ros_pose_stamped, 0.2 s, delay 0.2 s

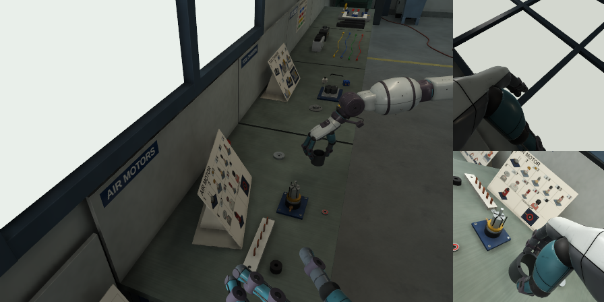R 602 -473 168, 0 0 -100, 88 47 0, 49, tips 21 19 153, 34 90 154, 9 89 154. L 570 454 601, 79 -59 17, -50 -77 -39, 119, tips 21 14 152, 30 -130 154, 6 -130 154. Base. Camera 525 738 1003, 32 -75 -58, -93 -37 -2
right_pose: {position: {x: 0.6023, y: -0.4731, z: 0.1678}, orientation: {x: -0.512, y: -0.859, z: 0.001, w: 0.002}}
right_gripper: {position: 0.0495}
right_thumb: {thumb_x: 0.0214, thumb_y: 0.0194, thumb_z: 0.1533}
right_index: {index_x: 0.0339, index_y: 0.0899, index_z: 0.1545}
right_middle: {middle_x: 0.0089, middle_y: 0.0888, middle_z: 0.1539}
left_pose: {position: {x: 0.5699, y: 0.4542, z: 0.6011}, orientation: {x: 0.556, y: -0.323, z: 0.761, w: 0.091}}
left_gripper: {position: 0.1190}
left_thumb: {thumb_x: 0.0214, thumb_y: 0.0135, thumb_z: 0.1519}
left_index: {index_x: 0.0299, index_y: -0.1296, index_z: 0.1536}
left_middle: {middle_x: 0.0058, middle_y: -0.1301, middle_z: 0.1545}
base: {forward: 0.0000, left: 0.0000, turn_left: 0.000}

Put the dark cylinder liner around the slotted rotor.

right_pose: {position: {x: 0.6135, y: -0.4380, z: 0.1866}, orientation: {x: -0.693, y: -0.721, z: -0.004, w: -0.002}}
right_gripper: {position: 0.0348}
right_thumb: {thumb_x: 0.0234, thumb_y: 0.0475, thumb_z: 0.1481}
right_index: {index_x: 0.0322, index_y: 0.0753, index_z: 0.1513}
right_middle: {middle_x: 0.0085, middle_y: 0.0762, middle_z: 0.1500}
left_pose: {position: {x: 0.5700, y: 0.4545, z: 0.6009}, orientation: {x: 0.556, y: -0.323, z: 0.761, w: 0.091}}
base: {forward: -0.0001, left: -0.0001, turn_left: 0.000}
